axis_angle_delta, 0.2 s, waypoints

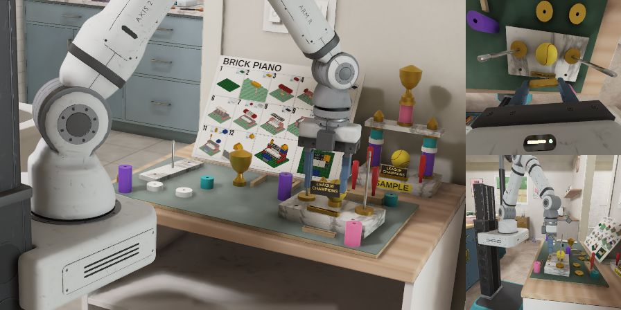R 470 -267 99, 1 0 -100, 28 -96 0, 58. Base. Camera -814 -917 568, 79 54 -28, 57 -82 5

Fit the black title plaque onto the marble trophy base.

position: 0.1 0.0 -0.9; rotation: 0.00 0.00 -1.00 10.5; gripper: 5.2
base: 0.0 0.0 0.0
